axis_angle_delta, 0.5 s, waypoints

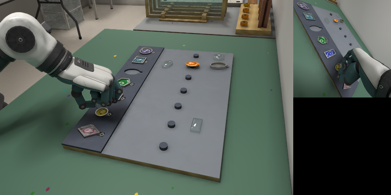R 464 -305 35, 0 0 -100, 99 -14 0, 11, tips 18 28 107, 18 64 108, 7 44 64, -11 43 57, -22 41 52. Base. Camera 434 -773 380, 23 78 -59, 94 -34 -8

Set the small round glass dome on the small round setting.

position: -0.2 0.1 -0.3; rotation: 0.47 0.81 0.34 0.3; gripper: 0.7; thumb: -0.1 0.2 -0.1; index: 0.1 -0.4 -0.1; middle: 0.0 0.0 0.3; ring: 0.0 -0.1 0.2; little: 0.1 -0.1 0.2
base: 0.0 0.0 0.0
